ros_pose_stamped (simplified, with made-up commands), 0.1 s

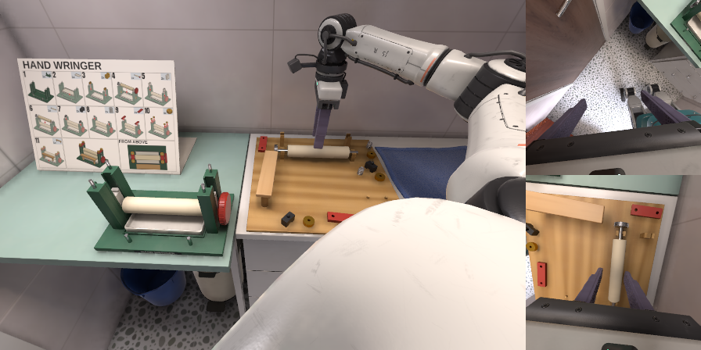R 391 -580 968, 0 0 -100, 59 -81 -1, 50. L 335 285 1176, 0 0 -100, 0 -100 0, 128. Base. Head -48 42. Camera 127 -62 1334, 50 -55 -67, -74 -67 0
right_pose: {position: {x: 0.3910, y: -0.5802, z: 0.9675}, orientation: {x: -0.950, y: -0.312, z: 0.002, w: 0.003}}
right_gripper: {position: 0.0504}
left_pose: {position: {x: 0.3355, y: 0.2854, z: 1.1765}, orientation: {x: 1.000, y: 0.000, z: 0.001, w: 0.001}}
left_gripper: {position: 0.1280}
base: {forward: 0.0000, left: 0.0000, turn_left: 0.000}
head: {pan: -0.831, tilt: 0.734}

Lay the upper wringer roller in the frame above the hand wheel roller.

right_pose: {position: {x: 0.3897, y: -0.5921, z: 0.9565}, orientation: {x: -0.942, y: -0.337, z: 0.000, w: -0.001}}
left_pose: {position: {x: 0.3353, y: 0.2856, z: 1.1765}, orientation: {x: 1.000, y: 0.000, z: 0.001, w: 0.001}}
